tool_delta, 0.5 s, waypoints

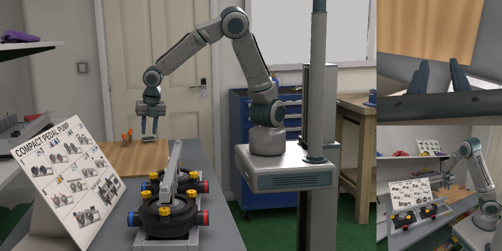R -171 359 1510, -15 97 18, 95 10 29, 31. Base. Camera 1399, -1 22 98, 100 4 0

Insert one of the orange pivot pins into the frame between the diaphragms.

R698499561506517474500 B500500500
